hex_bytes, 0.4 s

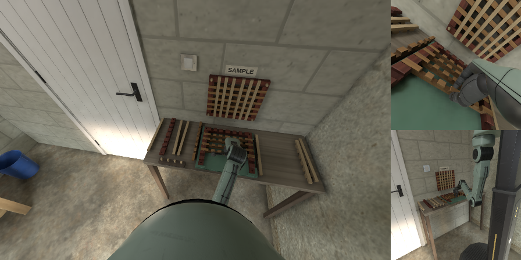R 190 754 476, 3 99 10, 22 -11 97, 2, tips 19 42 149, 21 72 150, 8 54 76, -13 51 68. Base. Head 1 49. Camera 796, 0 76 65, 100 0 0

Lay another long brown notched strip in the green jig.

80480A8308BD7E97FEFF180C7DB8177F5839817800800800800800800800800800800800
